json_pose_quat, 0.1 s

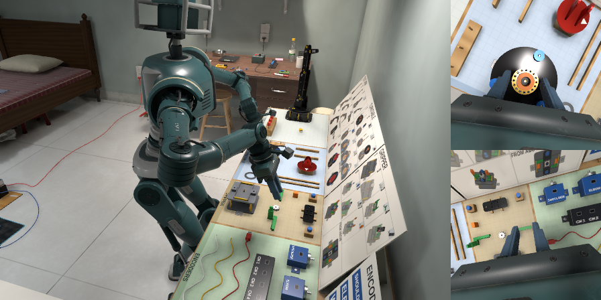R 364 -334 935, 40 -13 -91, -30 -95 1, 27. L 384 120 850, 41 -1 -91, -3 -100 0, 58. Base. Camera 188 -1161 1547, 1 87 -49, 100 0 2
{"right": {"position": [0.364, -0.334, 0.935], "rotation": [0.036, 0.965, -0.147, 0.212], "gripper": 0.027}, "left": {"position": [0.384, 0.120, 0.850], "rotation": [0.003, 0.977, -0.016, 0.212], "gripper": 0.058}, "base": [0.000, 0.000, 0.000]}

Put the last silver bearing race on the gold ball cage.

{"left": {"position": [0.384, 0.120, 0.856], "gripper": 0.065}}
